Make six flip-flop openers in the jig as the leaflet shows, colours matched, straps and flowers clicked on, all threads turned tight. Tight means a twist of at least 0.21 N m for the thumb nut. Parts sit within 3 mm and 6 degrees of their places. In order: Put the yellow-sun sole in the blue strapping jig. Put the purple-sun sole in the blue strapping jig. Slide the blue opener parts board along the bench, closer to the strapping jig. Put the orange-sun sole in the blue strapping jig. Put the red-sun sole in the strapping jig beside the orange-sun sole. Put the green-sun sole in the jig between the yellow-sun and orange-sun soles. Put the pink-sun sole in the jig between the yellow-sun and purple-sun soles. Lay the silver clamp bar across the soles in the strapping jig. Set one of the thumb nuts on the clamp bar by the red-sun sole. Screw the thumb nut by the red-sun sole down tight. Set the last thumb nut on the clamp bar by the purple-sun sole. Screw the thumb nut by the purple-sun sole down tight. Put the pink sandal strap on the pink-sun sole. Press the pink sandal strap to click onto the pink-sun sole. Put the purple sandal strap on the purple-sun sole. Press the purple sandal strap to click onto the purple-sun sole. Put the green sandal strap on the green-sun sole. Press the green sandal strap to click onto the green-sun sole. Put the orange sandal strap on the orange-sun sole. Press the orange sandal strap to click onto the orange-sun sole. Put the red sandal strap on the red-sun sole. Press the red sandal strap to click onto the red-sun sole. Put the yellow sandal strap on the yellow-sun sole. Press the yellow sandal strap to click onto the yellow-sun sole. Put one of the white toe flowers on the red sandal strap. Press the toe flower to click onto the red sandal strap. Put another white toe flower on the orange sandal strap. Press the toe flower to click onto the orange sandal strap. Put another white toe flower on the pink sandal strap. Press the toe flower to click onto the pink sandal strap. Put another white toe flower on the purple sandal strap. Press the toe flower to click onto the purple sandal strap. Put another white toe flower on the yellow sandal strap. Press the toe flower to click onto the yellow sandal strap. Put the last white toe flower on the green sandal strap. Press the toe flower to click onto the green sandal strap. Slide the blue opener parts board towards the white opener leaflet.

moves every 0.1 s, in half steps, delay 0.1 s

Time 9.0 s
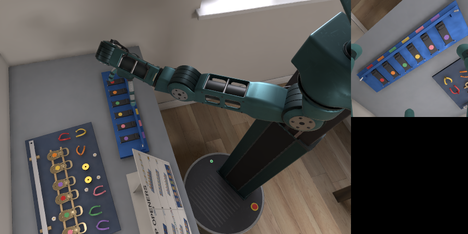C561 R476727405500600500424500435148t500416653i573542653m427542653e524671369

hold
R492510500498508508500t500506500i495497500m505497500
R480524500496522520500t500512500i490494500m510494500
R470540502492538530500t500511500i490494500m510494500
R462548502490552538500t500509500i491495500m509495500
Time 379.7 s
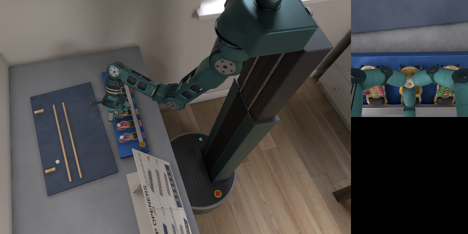C561 R457778400501600500524500597012t500486636i512507636m488507636e522731396

Rt500498500i502501500m498501500
Rt500497500i503502500m497502500
hold
Rt500498500
hold
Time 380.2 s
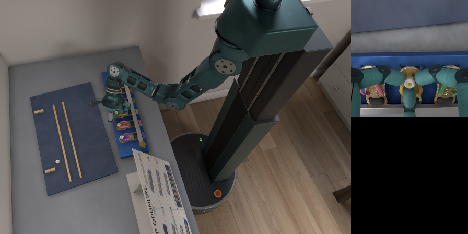C561 R457778400501600500524500597019t500483636i516509636m485509636e523731396

hold
hold
Rt500499501m499500500
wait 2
R500488500
R500476502t500503500i498499500m502499500
R500480502t500505500i496498500m504498500
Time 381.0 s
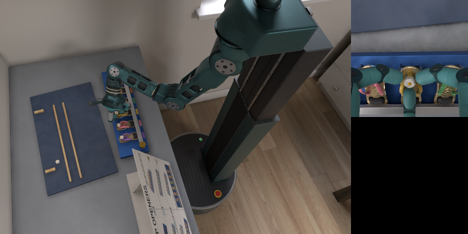C561 R457777400501600500524500597021t500481637i516509636m483510636e522731396

Rt500505500
Rt500505500i496498500m504498500
Rt500504500i496498500m504498500
Rt500504500i496498500m504498500
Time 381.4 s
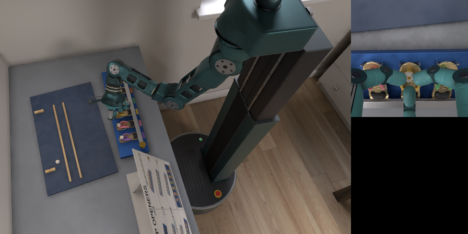C561 R457774401501600500524500597012t500486637i513507636m487507636e522730396

Rt500505500i496498500m504498500
Rt500505500i496498500m504497500
Rt500505500i496498500m504497500
Ri496497500m505497500
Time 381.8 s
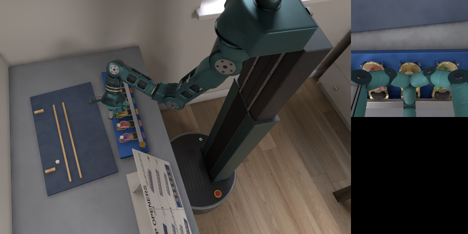C561 R457774401501600500524500597002t500492637i508505637m491505637e522730396

Rt500503498i497498498m503498498
R500502500t500504497i496498497m504498497
R500506500i496497497
R500514500t500504497
R500518500
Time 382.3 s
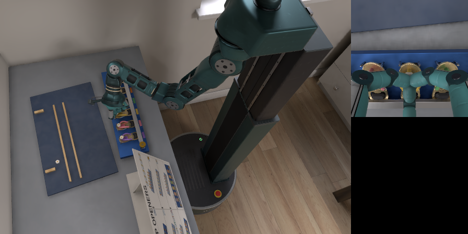C561 R457775401501600500524500597000t500493638i507504637m493504637e522730396

R500524500t500509494i489494492m511494492
R500528500t500514490i483490485m517490485
R502528500t500516488i480488482m520489482
R502526500
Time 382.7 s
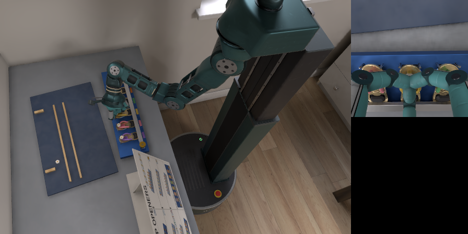C561 R457776400499600500524500597000t500494635i506504635m494504635e522730396

hold
Ri481489483
R502522500
R502510500t500509493i488493489m513493489
R500494500t500496499i501500497m500500497
R496472494t500486502i510506501m490506501
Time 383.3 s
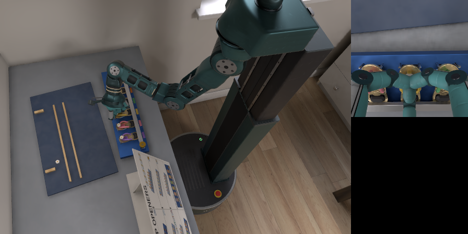C561 R457776400500600500524500597000t500494635i506504635m494504635e522730396

R486450484500502500500t500486503i511506502m489506502
R470438468500508500500t500490502
R453436451500516500500
R439444439500524500500t500499499i502501500
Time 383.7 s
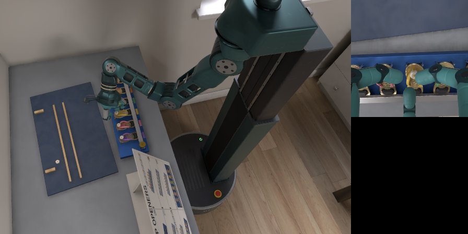C561 R453766396501600500528500596022t500480637i516509637m484509636e518729395

R433456433500530500500
R431464431500532502500
R431466431500534502500
R431470429500536502500
